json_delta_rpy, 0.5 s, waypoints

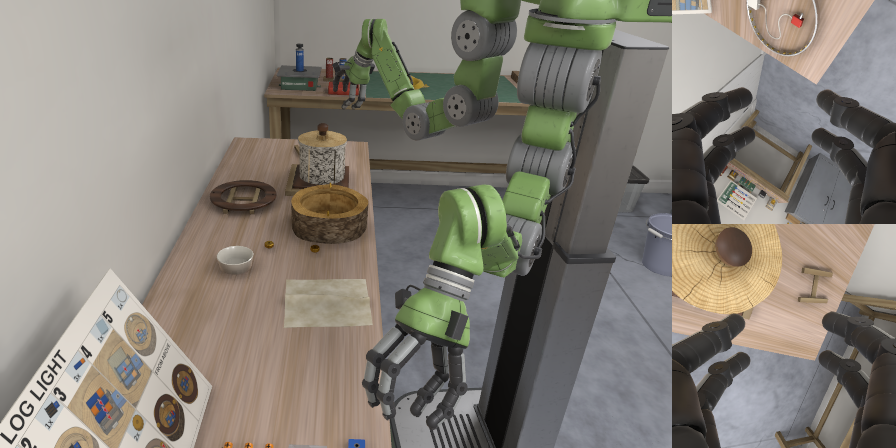R 351 -646 290, 27 -43 -86, 30 -81 50, 61, tips 19 -38 146, 18 38 146, -18 39 147, -18 -39 147. L 405 619 253, 36 46 -81, -87 -14 -47, 51, tips 18 33 147, 18 -33 147, -18 -33 147, -18 33 147. Base. Camera 550 1101 779, -9 -87 -48, -100 9 3

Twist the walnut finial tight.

{"right": {"position": {"x": -55.0, "y": -16.1, "z": 0.0}, "rotation": {"roll": -10.2, "pitch": 2.4, "yaw": 2.9}, "thumb": {"thumb_x": -0.5, "thumb_y": 0.3, "thumb_z": -0.6}, "index": {"index_x": 0.0, "index_y": 0.3, "index_z": 0.0}, "middle": {"middle_x": 0.0, "middle_y": 0.0, "middle_z": 0.1}, "ring": {"ring_x": 0.0, "ring_y": 0.1, "ring_z": 0.1}}, "left": {"position": {"x": 0.3, "y": 0.4, "z": -0.2}, "thumb": {"thumb_x": 0.0, "thumb_y": -0.2, "thumb_z": 0.0}, "index": {"index_x": 0.0, "index_y": 0.0, "index_z": 0.2}, "middle": {"middle_x": 0.0, "middle_y": 0.0, "middle_z": 0.2}, "ring": {"ring_x": 0.0, "ring_y": 0.0, "ring_z": 0.2}}, "base": {"forward": 0.1, "left": 0.0, "turn_left": 0.0}}
